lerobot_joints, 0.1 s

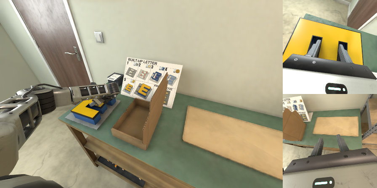R joints 134 116 -68 130 -65 99 8, 247 -399 437, 74 20 -64, 25 -97 0, 44. L joints 62 53 -81 76 -147 98 120, 476 513 80, -3 77 -64, 100 4 0, 58. Torso joints 461. Base. Head 23 37. Camera 120 34 528, 73 31 -60, 39 -92 0
{"right_j1.pos": 134.1, "right_j2.pos": 116.2, "right_j3.pos": -67.6, "right_j4.pos": 130.0, "right_j5.pos": -65.5, "right_j6.pos": 98.9, "right_j7.pos": 8.2, "right_grip.pos": 40, "left_j1.pos": 61.8, "left_j2.pos": 52.5, "left_j3.pos": -81.1, "left_j4.pos": 75.7, "left_j5.pos": -147.4, "left_j6.pos": 97.7, "left_j7.pos": 120.4, "left_grip.pos": 53, "t1.pos": 461.0, "forward.pos": 0.0, "left.pos": 0.0, "turn_left.pos": 0.0, "pan.pos": 23.2, "tilt.pos": 37.0}

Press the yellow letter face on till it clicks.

{"right_j1.pos": 134.1, "right_j2.pos": 116.2, "right_j3.pos": -67.6, "right_j4.pos": 130.0, "right_j5.pos": -65.5, "right_j6.pos": 98.9, "right_j7.pos": 8.2, "right_grip.pos": 40, "left_j1.pos": 61.3, "left_j2.pos": 52.1, "left_j3.pos": -81.2, "left_j4.pos": 75.1, "left_j5.pos": -147.6, "left_j6.pos": 97.1, "left_j7.pos": 120.6, "left_grip.pos": 44, "t1.pos": 461.1, "forward.pos": 0.0, "left.pos": 0.0, "turn_left.pos": 0.0, "pan.pos": 23.1, "tilt.pos": 37.0}
